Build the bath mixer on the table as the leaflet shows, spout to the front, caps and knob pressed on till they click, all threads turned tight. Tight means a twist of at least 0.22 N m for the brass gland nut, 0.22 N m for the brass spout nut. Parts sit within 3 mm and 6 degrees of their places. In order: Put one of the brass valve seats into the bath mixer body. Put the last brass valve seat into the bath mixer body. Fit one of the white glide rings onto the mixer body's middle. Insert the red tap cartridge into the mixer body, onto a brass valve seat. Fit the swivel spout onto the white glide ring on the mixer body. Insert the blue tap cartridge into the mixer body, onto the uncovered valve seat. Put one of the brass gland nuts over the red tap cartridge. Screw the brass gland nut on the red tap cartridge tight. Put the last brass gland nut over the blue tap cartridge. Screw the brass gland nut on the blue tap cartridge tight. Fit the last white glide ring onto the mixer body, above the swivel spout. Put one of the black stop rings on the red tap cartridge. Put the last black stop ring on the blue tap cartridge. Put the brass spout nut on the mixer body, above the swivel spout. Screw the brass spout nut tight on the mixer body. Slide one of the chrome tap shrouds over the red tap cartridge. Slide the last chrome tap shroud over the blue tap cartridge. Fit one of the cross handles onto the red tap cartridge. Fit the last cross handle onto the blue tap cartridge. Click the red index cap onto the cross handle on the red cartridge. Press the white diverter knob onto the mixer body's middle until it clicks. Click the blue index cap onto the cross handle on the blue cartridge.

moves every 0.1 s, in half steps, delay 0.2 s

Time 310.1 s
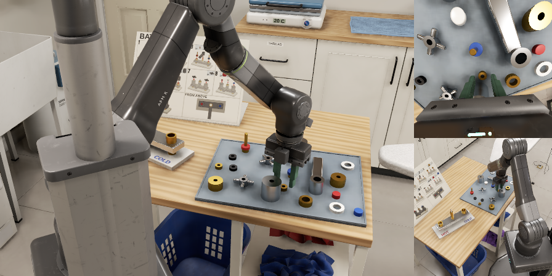C531 R555682487500600500580500441035e500552464

hold
hold
hold
R498498499500500500473
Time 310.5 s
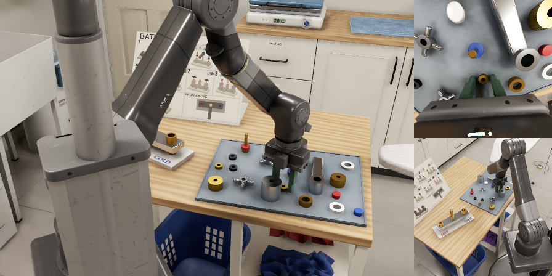C531 R554685487500600500580500441035e501554465

hold
hold
hold
hold
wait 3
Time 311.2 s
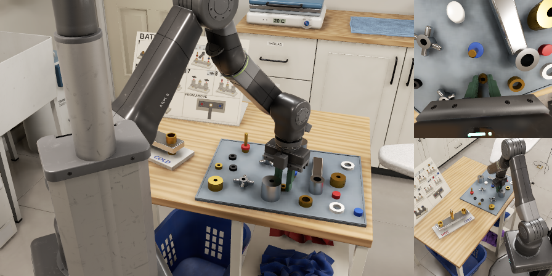C531 R554685487500600500580500441020e501553465

R497488503
R495466506
R481448523
R462442549
R446446567
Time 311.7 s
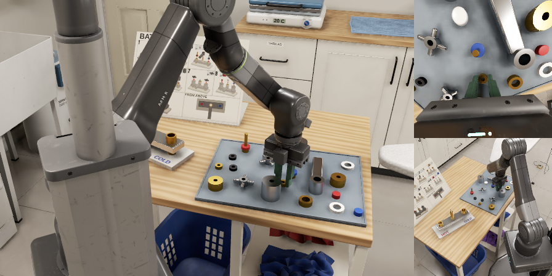C531 R554680488500600500580500440020e499552465

R436456574
R429464576
R426470576
R423472574
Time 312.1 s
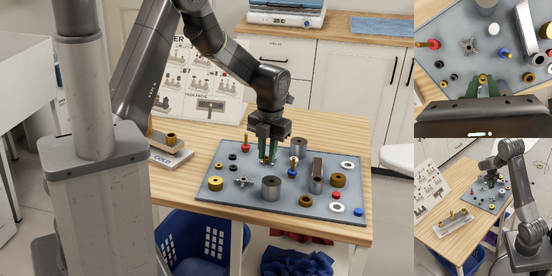C531 R542670503500600500580500441020e488546467

R418476570
R415478567
R415480564
R413482563
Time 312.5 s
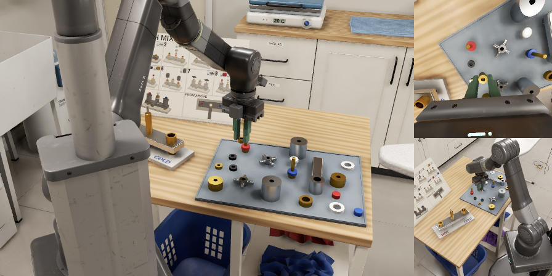C531 R525664519500600500580500441020e477543471

R410482561
R408484556
R407486552
R405486551
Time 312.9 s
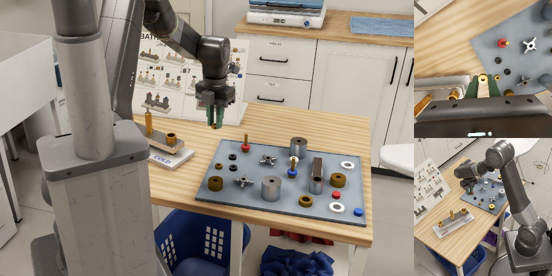C531 R505661533500600500580500441020e466542475

R402488548
R400490544
R400492542
R398494537
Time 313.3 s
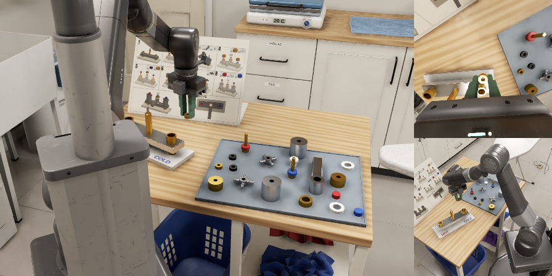C531 R484658544500600500580500441020e455542478

R396496533
R395500529
R394504526
R398510522
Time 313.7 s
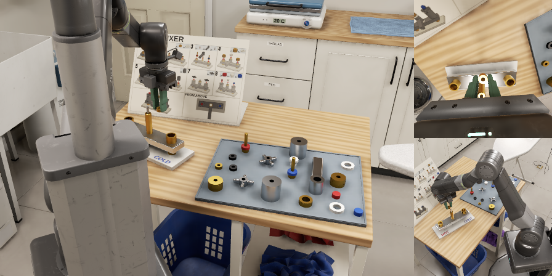C531 R462657553500600500580500441020e445543481

R406516515
R431522508
R465528502
R488524498
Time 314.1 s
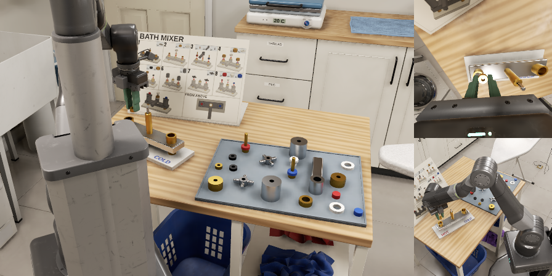C531 R441661557500600500580500441020e434545484

hold
hold
hold
hold
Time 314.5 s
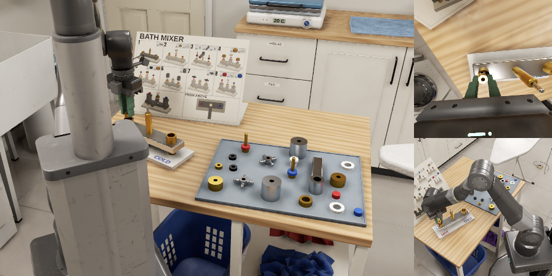C531 R438665557500600500580500441020e432547486

hold
R501498496
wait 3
R501506498
R501512498
R500516497
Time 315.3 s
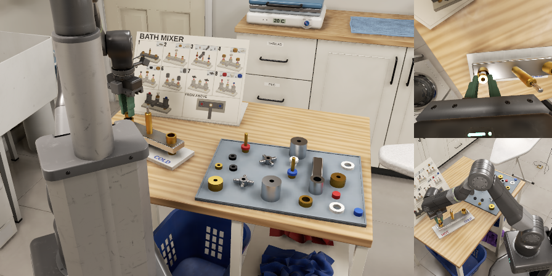C531 R438665557500600500580500441020e432547486

R500514497
hold
R500500497
hold
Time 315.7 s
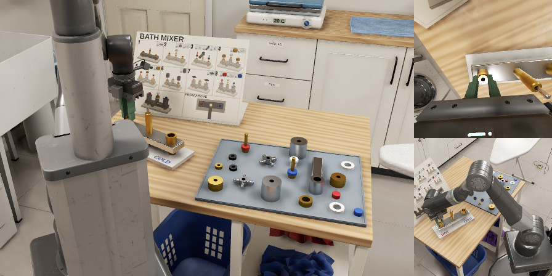C531 R439668557500600500580500441020e432548487

hold
R500498497500500500515
hold
hold
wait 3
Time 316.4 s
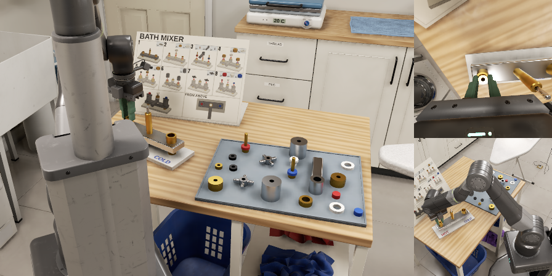C531 R439668557500600500580500441026e432548487

R501496498
R508486499
R523476498
R552476494
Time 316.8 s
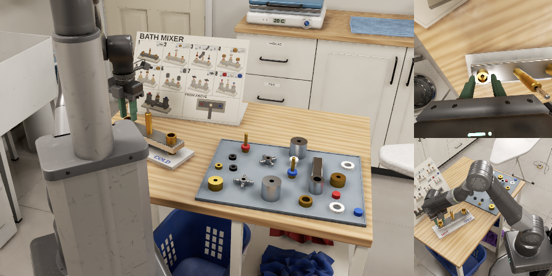C531 R439668557500600500580500441035e432548487

R579484490
R595492483500506500500
R597496474500512500500
R595500467501516498500
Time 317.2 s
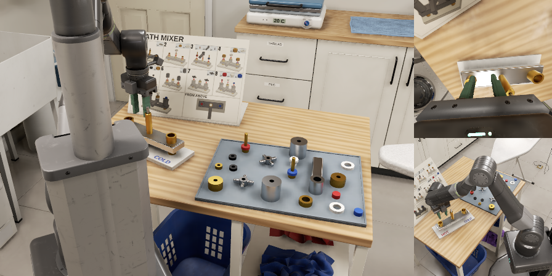C531 R452664556500600500580500440035e437546486

R593502460500520497500
R591504454498524499500
R588506448500524500500
R584506443500524500500
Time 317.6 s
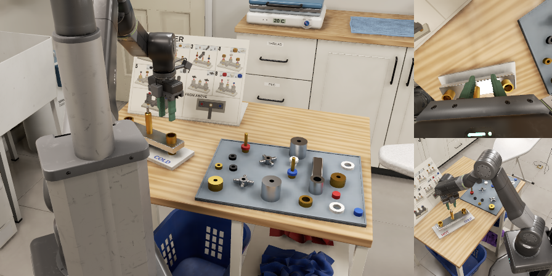C531 R473664549500600500571500430035e448545483

R581508437500524500500
R576510434501524498500
R572512430500524497500
R566516425498524499500
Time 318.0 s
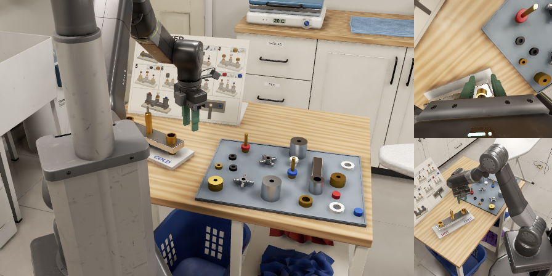C531 R492666536499600500557500418035e458543479

R561520424500524500500
R553528427500522500500
R541536435498520499500
R523540460498514499500
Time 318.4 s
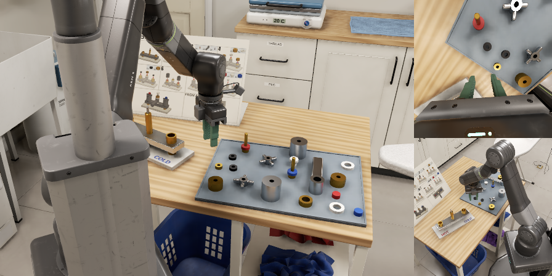C531 R506671521499600500541500409035e466542474

R507536482501508498500
R499522494
hold
hold
